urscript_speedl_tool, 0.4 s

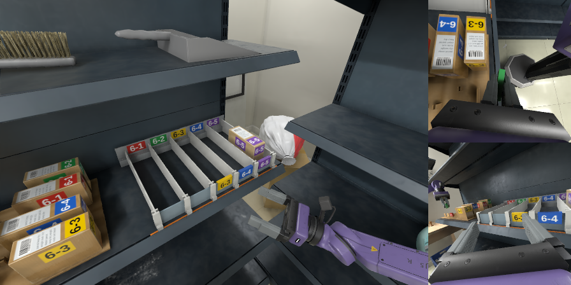R 119 433 334, -90 -15 40, 41 -1 91, 94. L -424 372 120, 55 81 20, 36 -1 -93, 15. Base. Head 0 34. Camera 1400, 0 57 82, 100 0 0

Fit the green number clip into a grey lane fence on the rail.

speedl(in_tool([0.000, 0.000, 0.000, 0.00, 0.00, 0.00]), a=5) # right
rq_move(0) # right
speedl(in_tool([0.194, -0.019, 0.134, -0.02, 0.07, 0.06]), a=5) # left
rq_move(227) # left
set_base([0.000, 0.000, 0.000])
set_head([0.00, 0.00])
